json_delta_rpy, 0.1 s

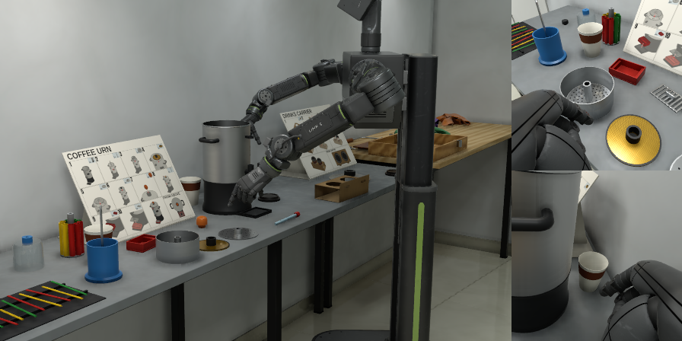R 465 -264 200, -16 45 -88, 94 33 0, 60, tips 13 -10 103, 13 88 104, 6 36 62, -8 34 55, -18 33 50. L 441 401 152, 15 -54 -83, -85 -50 18, 61, tips 13 11 103, 13 -89 104, 5 -37 62, -8 -34 55, -18 -33 50. Base. Camera 362 2388 641, 3 -98 -20, -100 -3 0

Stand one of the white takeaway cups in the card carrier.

{"right": {"position": {"x": 7.5, "y": 2.6, "z": 2.5}, "rotation": {"roll": -2.2, "pitch": -1.2, "yaw": 2.9}}}
